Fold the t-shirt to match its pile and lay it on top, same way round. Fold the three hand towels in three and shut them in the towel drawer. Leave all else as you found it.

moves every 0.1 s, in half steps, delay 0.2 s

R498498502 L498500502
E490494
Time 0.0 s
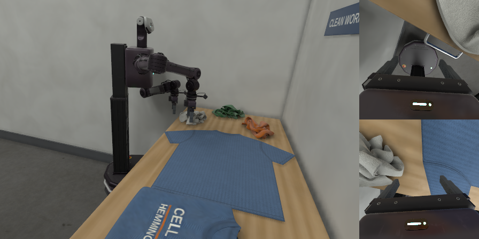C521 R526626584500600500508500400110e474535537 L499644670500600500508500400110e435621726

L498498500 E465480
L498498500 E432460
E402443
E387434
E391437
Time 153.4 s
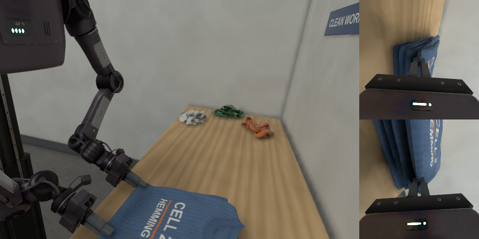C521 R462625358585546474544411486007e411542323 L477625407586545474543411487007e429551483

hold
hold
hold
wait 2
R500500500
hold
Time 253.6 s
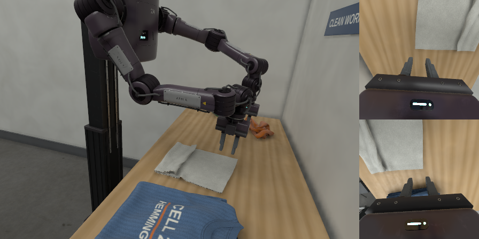C521 R551599431495600503590506457034e469547446 L579599489495600503410494543034e544502545

hold
hold
hold
hold
hold
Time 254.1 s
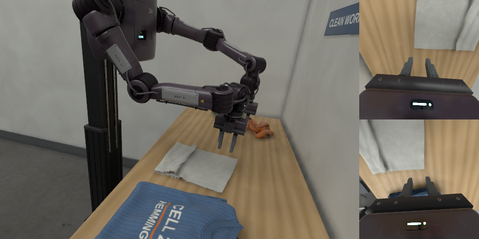C521 R550598433495600502590505457034e469546446 L578598490495600502410495543034e543503545

hold
hold
hold
R499508498e507504491 L497508499e497510488
R498520496e505516491 L497520499e498522490
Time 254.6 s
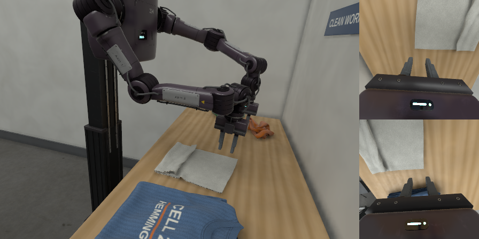C521 R550598432495600502590505457034e469547446 L578599490495600502410495543034e543502545

R497532499e506530493 L496532502e498534490
R496540502e505536491 L496540502e498542490
R496548502e504538488 L496548502e497548488
R496546500e504536488 L498546501e497546486
R497540499e505536491 L496540502e497542488
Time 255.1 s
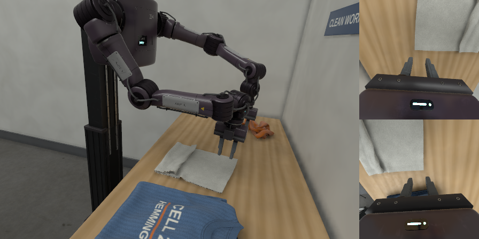C521 R550606432495600502590505457034e469553445 L578606490495600503410494543034e543509545

R498536501e506536493 L496536500e498540490
R496536502e506536493 L496538500e498542490
R496536502e506534493 L496536502e498540490
R498534501e507534495 L496534502e499538492
R497534499e507536495 L498534501e499540492
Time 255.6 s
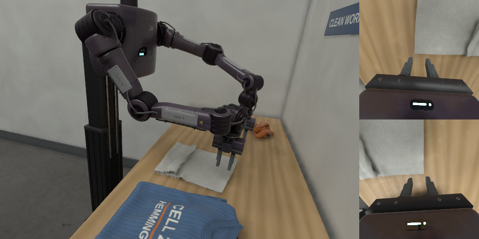C521 R550618432495600502590505457034e469564445 L578618490495600502410494543034e543521544

R498538501e506536493 L498538501e498542490
R498538501e506536493 L496538502e498542490
R497536499e504536494 L496536500e499540492
R497530499e506536498 L496530500e500536494
R496518502e507528501 L496518502e500528496
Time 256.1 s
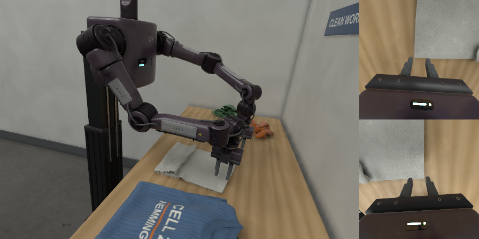C521 R550629432495600502590505457034e469575445 L578629490495600502410494543034e543532544

hold
L498498501
hold
hold
hold
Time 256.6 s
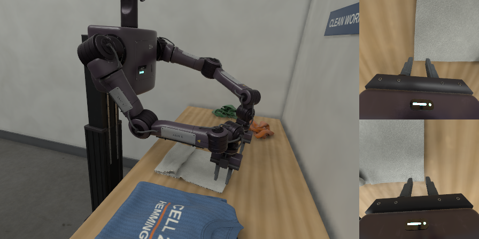C521 R550633432495600502590505457034e469581446 L578633490495600502410495543034e543537545

R497510499500502500500 L498510501500498500500
R499522498 L498522501500496500500
R499528498500502500500 L496526500500496500500
R497526499500504500500 L495524498499496498500
R497524499500504500500 L495524498499496498500
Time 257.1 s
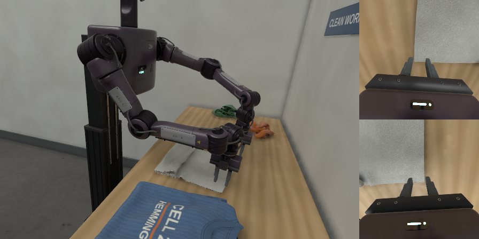C521 R550636432495600502590505456034e469581444 L578636490495600502409494542034e543539544

R497524499 L496522502500496500500
R497514499499502498500 L498514501
L498504501
hold
hold
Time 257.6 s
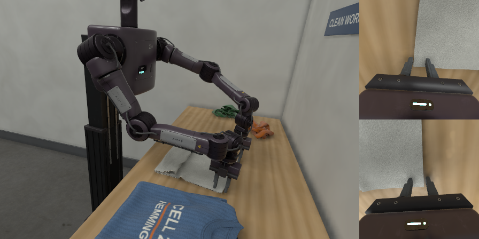C521 R550643432495600502589505454034e468581440 L578642489495600502408494538034e542542542

hold
hold
hold
R496498500
hold
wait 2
